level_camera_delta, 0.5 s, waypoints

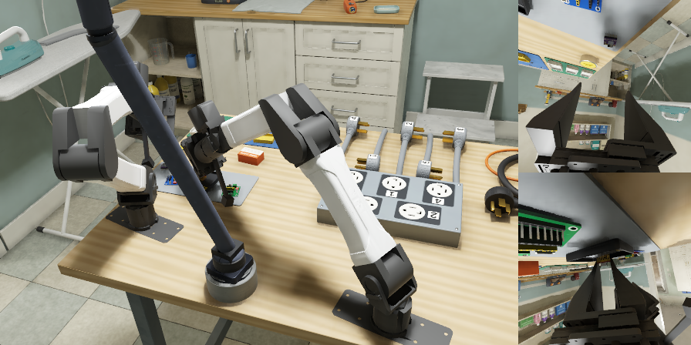R -196 669 1013, -48 62 63, -78 3 -62, 19. L -312 599 1095, 6 67 74, -99 -2 10, 75. Camera 697, -4 55 83, 100 7 0

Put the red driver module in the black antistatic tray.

R497500503501500501496
